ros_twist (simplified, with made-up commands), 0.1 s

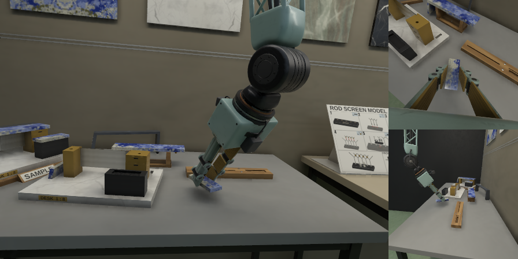R 512 -486 913, 26 -50 -83, -88 -47 0, 39. Camera 627 94 1151, -12 -97 -19, -99 11 7

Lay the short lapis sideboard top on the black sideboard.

twist: {linear: {x: 0.146, y: 0.019, z: 0.164}, angular: {x: 0.06, y: 0.02, z: 0.65}}
gripper: {position: 0.026}
